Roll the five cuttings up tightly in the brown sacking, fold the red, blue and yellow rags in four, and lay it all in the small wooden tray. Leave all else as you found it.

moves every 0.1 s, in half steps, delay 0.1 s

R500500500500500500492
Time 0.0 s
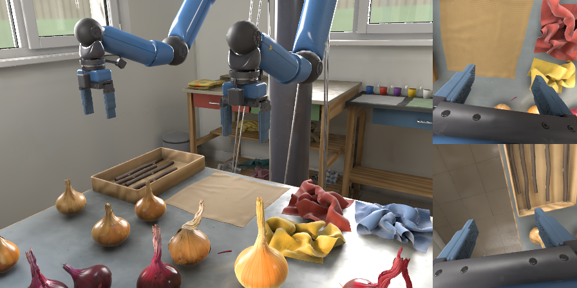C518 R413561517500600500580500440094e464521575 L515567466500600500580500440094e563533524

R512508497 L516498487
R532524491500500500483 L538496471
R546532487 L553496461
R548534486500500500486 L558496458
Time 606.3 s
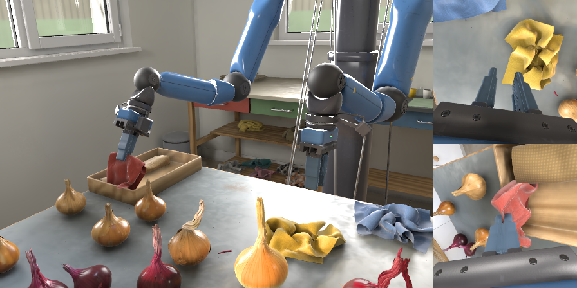C518 R433587486470584455547554570002e515551558 L552589441492599489440486421028e613556498

R506518506493500504500
R509518506493500507500
R510518508493500507500
R512518511493500504500
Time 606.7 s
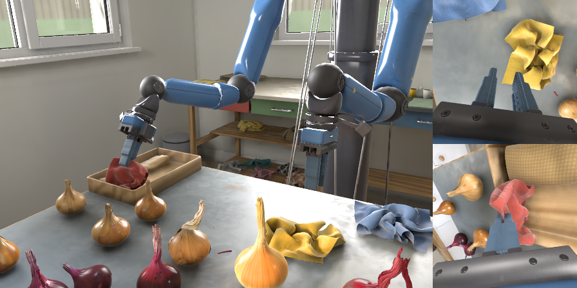C518 R435591488467581451545559567002e519553561 L552589441492599489440486421028e613556498

R513516513493500504500
R514518515492500505500
R514518515492500505500
R513514513492500505500
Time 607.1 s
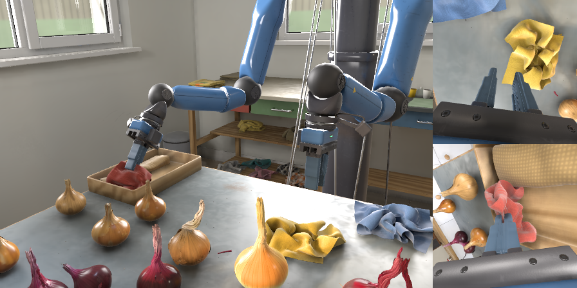C518 R438595490464576446542565564002e524556565 L552589441492599489440486421028e613556498

R513512513493500504500
R513514513493500504500
R513514513493500504500
R513514513495500503500
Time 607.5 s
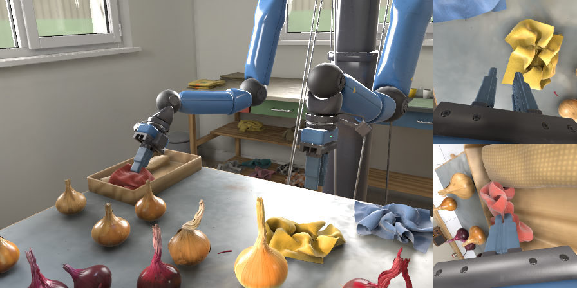C518 R441598493462572442540569560002e530558570 L552589441492599489440486421028e613556498

R513512513495500503500
R513512513495500503500
R513512513495500503500
R511510514493500504500
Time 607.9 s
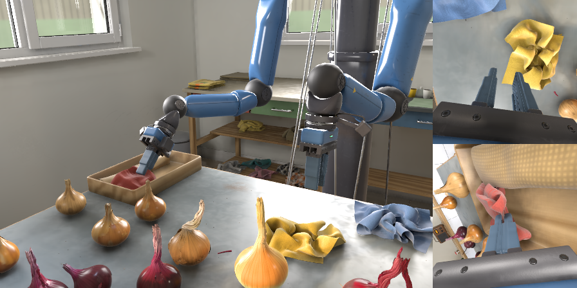C518 R444601496460569440538572557002e535559573 L552589441492599489440486421028e613556498

R511510514493500504500
R510508512496500505500
R510508512495500503500
R509508511497500502500
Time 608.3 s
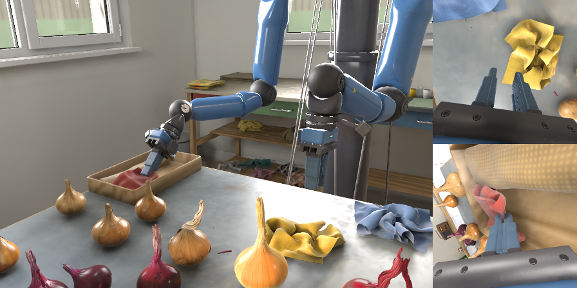C518 R446603499458565437536576554002e539560576 L552589441492599489440486421028e613556498

R509506511
R508504509
R507504507
R503502505
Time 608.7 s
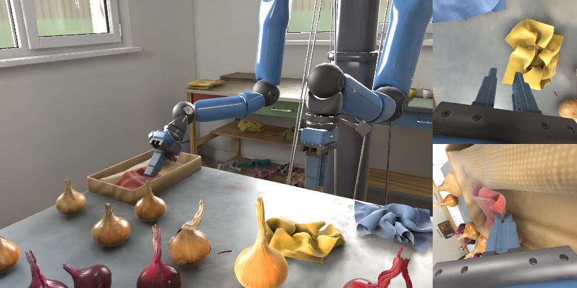C518 R448605501457564436535577553002e542560578 L552589441492599489440486421028e613556498

R502502503
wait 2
R500498500500500500510
R500498500500500500505
R500500500500500500509
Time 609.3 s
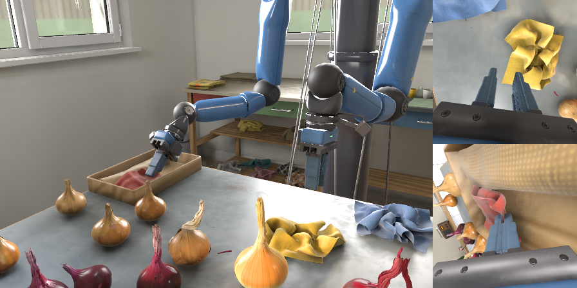C518 R448605502457564436535577553002e543560578 L552589441492599489440486421028e613556498

hold
hold
hold
hold
hold
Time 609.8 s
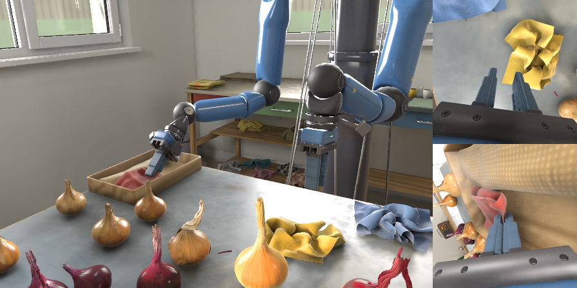C518 R448605502457564436536577553011e543560578 L552589441492599489440486421028e613556498

R500498500500500500506
hold
hold
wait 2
R502500503
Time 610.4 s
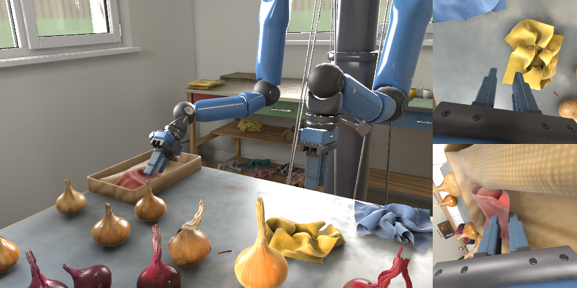C518 R448605502457564436536577553017e543560578 L552589441492599489440486421028e613556498

R507498507502500499500
R510496512
R511494517502500499500
R513492520
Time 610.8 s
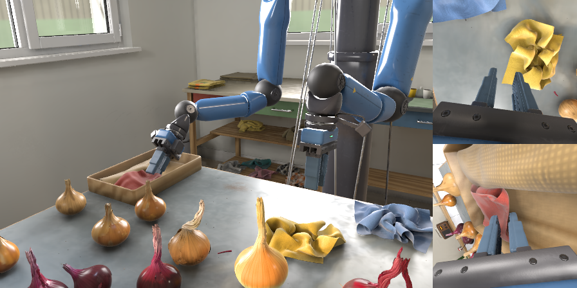C518 R450605504458565437536576554017e544560579 L552589441492599489440486421028e613556498

R514492522502500499503
R514492522503500498500
R515490519503500498500
R515488516505500497500
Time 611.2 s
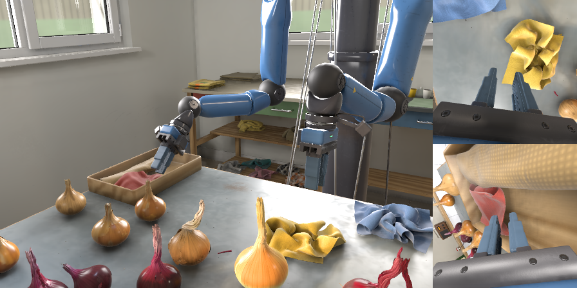C518 R453603509459567438537574556019e548560581 L552589441492599489440486421028e613556498

R514484515510500493500
R513478513512500492500
R515476509511500491500
R519472507511500491500
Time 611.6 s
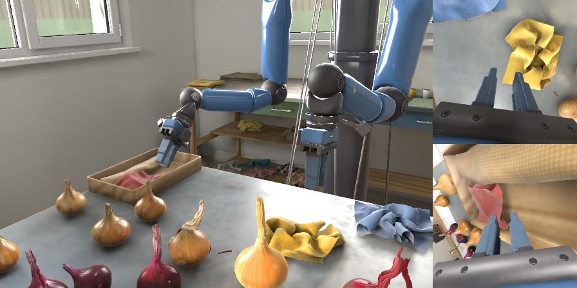C518 R456599512462573443540568561020e549560582 L552589441492599489440486421028e613556498

R519468507510500493504
R520466509510498493500
R519468507512498492500
R511478502
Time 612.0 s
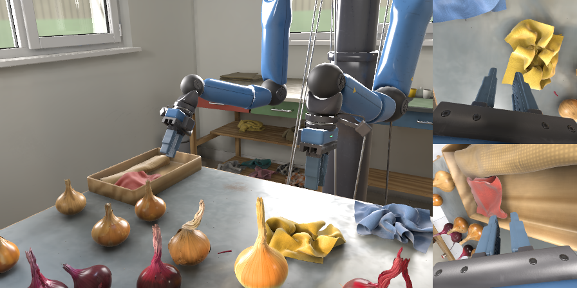C518 R460592514466579449544561566020e549560582 L552589441492599489440486421028e613556498

hold
hold
hold
hold
R517496486505502497500 L505498497
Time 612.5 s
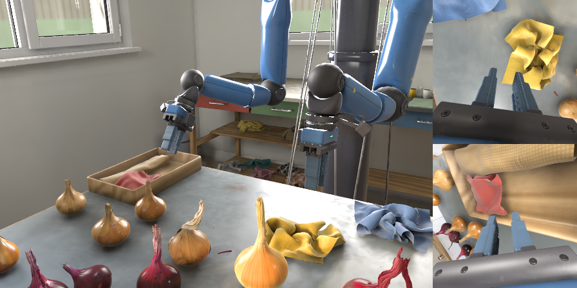C518 R461590514467581451544559568024e548560581 L552589441492599489440486421028e613556498

R537490472510502493500 L510498493
R543488467512502492500 L512500492
R543490467512500490500 L512500492
R542490466511500491500 L512500492
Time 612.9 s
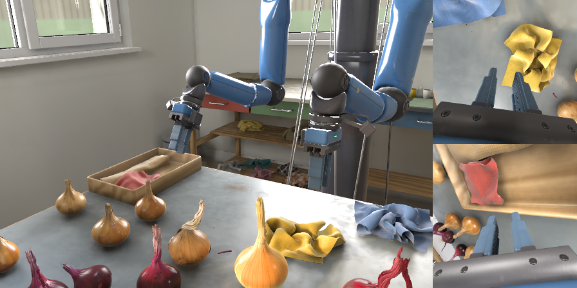C518 R469588508471586458548551571024e547560580 L554589439491599489440486421028e614556497

R541492464512500492500 L512500492
R544494465513502491500 L512500492
R546494464511502491500 L512500492
R547496462511500491500 L512500492
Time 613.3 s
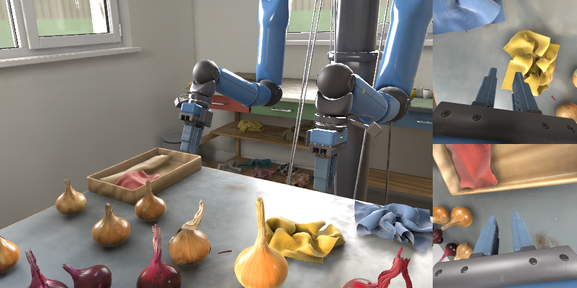C518 R478587500476591466552541575024e544560576 L556589438491599489440486421028e615556497

R546498461511500491500 L512500492
R548500460509502492500 L512500492
R551500458510502493500 L513500494
R553500454508500495500 L515502493
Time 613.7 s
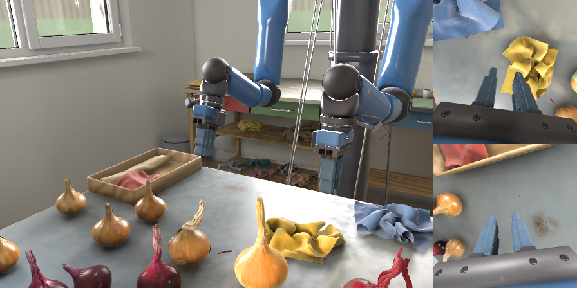C518 R489587492481595474555532577024e541559570 L559589436491599489440486421028e616556497

R552502452507500493500 L513502491
R553502449507502493500 L513502491
R554502446507502493500 L515502490
R554502446507500493500 L513504491
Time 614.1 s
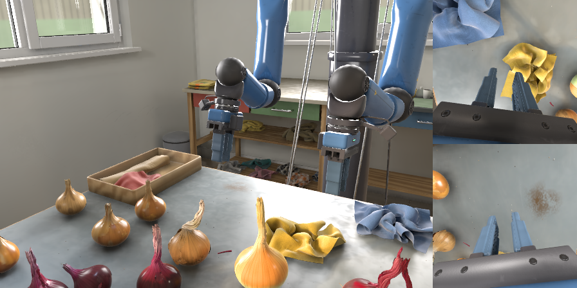C518 R501587480485597480557525578024e540558562 L562590434491599489440486421028e617557497

R554504446506500494500 L513504494
R553504449508502495500 L513504494
R551504450508502495500 L511504495
R548504450506500494500 L508504497
